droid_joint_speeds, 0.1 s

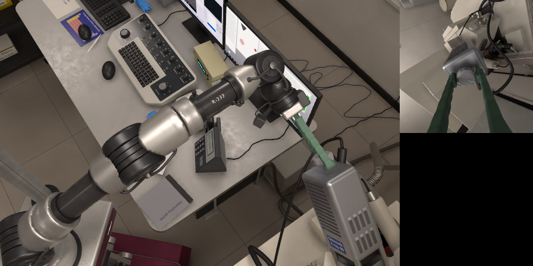R joints -31 50 23 44 -73 84 21, 697 297 1415, 66 -49 -57, -18 63 -75, 48. Torso joints 381. Camera 512 -118 2279, -12 44 -89, 98 19 -4

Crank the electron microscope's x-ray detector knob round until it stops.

[0.03, -0.02, 0.03, 0.05, -0.02, -0.03, -0.84, 0.59, 0.000]
